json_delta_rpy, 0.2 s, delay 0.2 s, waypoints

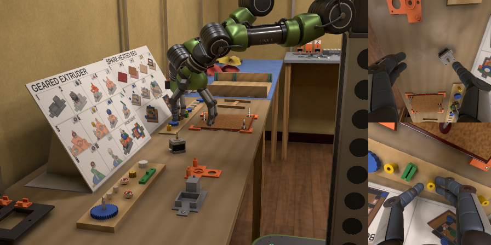R 512 -14 29, 0 0 -100, -44 90 0, 22, tips 0 -20 146, 12 18 146, -12 19 146. L 368 329 117, 0 0 -100, 99 -14 0, 94, tips 0 56 146, 12 -54 147, -12 -55 147. Base. Camera 80 1456 444, 26 -92 -28, -96 -26 -2

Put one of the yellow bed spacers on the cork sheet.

{"right": {"position": {"x": -0.6, "y": -0.6, "z": -0.4}, "rotation": {"roll": 0.2, "pitch": -0.3, "yaw": -0.2}, "grip": 0.06, "thumb": {"thumb_x": 0.0, "thumb_y": 8.5, "thumb_z": 0.0}, "index": {"index_x": 0.0, "index_y": -6.4, "index_z": 0.0}, "middle": {"middle_x": 0.0, "middle_y": -6.5, "middle_z": 0.0}}, "left": {"position": {"x": -0.6, "y": -0.3, "z": -0.1}, "grip": 0.75, "thumb": {"thumb_x": 0.0, "thumb_y": -0.4, "thumb_z": 0.0}, "index": {"index_x": 0.0, "index_y": -0.4, "index_z": 0.0}, "middle": {"middle_x": 0.0, "middle_y": 0.1, "middle_z": -0.1}}, "base": {"forward": 0.2, "left": 0.1, "turn_left": 0.0}}
